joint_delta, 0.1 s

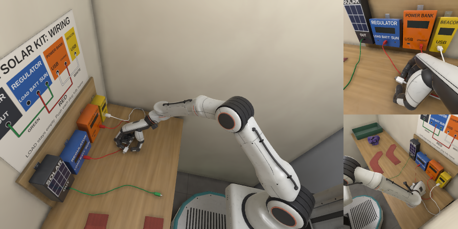R joints 37 56 81 -95 -59 121, 701 -218 2, 3 56 -83, 100 -2 2, 15, tips 24 41 154, 24 92 157, 9 62 106, -14 57 94, -30 56 84. Torso joints 541. Camera 530 238 892, -2 -66 -75, -97 -15 16

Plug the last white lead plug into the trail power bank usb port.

R500504495498500503500t500500500i500500500m500500500r500500499l500500500
